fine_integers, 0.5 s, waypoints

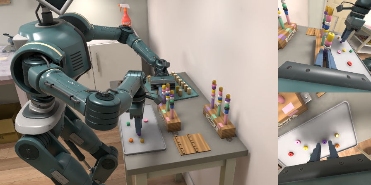R 352 -142 841, 0 0 -100, -5 -100 0, 25. L 458 34 866, 3 -94 -34, -100 -4 0, 11. Base. Camera 423 -1051 1478, -6 88 -47, 100 4 -6
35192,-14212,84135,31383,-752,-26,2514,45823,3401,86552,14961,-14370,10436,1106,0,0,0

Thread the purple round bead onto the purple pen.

35210,-14219,81824,31432,-764,30,2514,45794,3382,86554,14933,-14325,10441,7,-10,-11,0
